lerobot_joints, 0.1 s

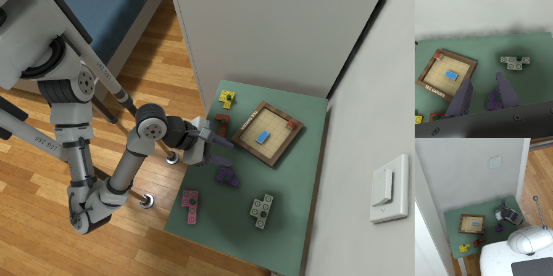R joints 67 56 -69 142 -129 95 34, 682 31 983, 65 23 -72, 34 -94 0, 40. Torso joints 637. Camera 810 -165 1577, -30 33 -90, 89 44 -13
{"j1.pos": 66.9, "j2.pos": 55.6, "j3.pos": -69.5, "j4.pos": 142.4, "j5.pos": -128.5, "j6.pos": 94.6, "j7.pos": 34.2, "grip.pos": 36, "t1.pos": 637.2}

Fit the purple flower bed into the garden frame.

{"j1.pos": 67.0, "j2.pos": 54.4, "j3.pos": -74.9, "j4.pos": 144.6, "j5.pos": -138.7, "j6.pos": 97.3, "j7.pos": 43.8, "grip.pos": 36, "t1.pos": 636.5}
